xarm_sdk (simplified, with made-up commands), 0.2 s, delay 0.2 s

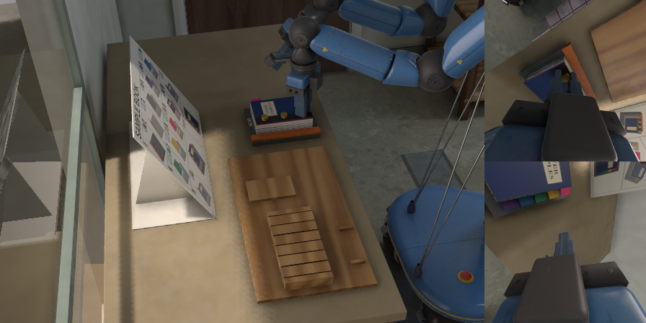R 603 -168 109, 64 6 -76, 77 0 64, 0. L 565 9 75, 0 0 -100, 63 78 0, 16. Base. Camera 877 1413 1109, -8 -76 -64, -99 14 -5
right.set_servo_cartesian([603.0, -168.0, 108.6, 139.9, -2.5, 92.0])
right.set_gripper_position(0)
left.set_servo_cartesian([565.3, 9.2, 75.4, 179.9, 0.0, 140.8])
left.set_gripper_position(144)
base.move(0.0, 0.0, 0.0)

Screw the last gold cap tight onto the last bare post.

right.set_servo_cartesian([602.9, -168.0, 108.6, 139.9, -2.5, 92.0])
left.set_servo_cartesian([564.6, 9.0, 71.0, 180.2, 0.0, 92.0])
left.set_gripper_position(0)
base.move(0.0, -0.1, 0.0)
